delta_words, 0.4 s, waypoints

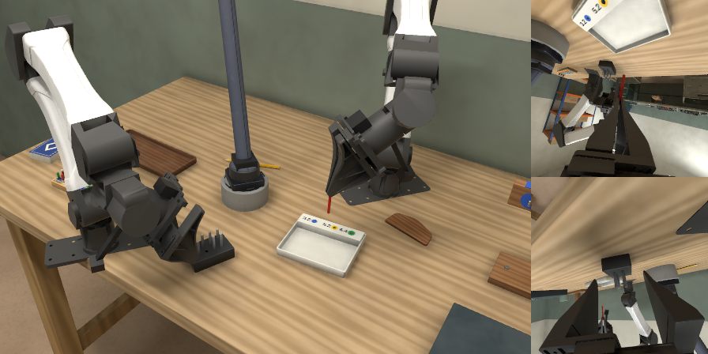R -143 583 661, 62 68 38, -52 0 85, 75. L 116 483 689, -79 59 -18, 24 3 -97, 3. Camera 630, 0 55 83, 100 0 0

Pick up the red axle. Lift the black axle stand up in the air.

R right 15 down 28 away 8 tipright 1 L tipaway 0 close 3
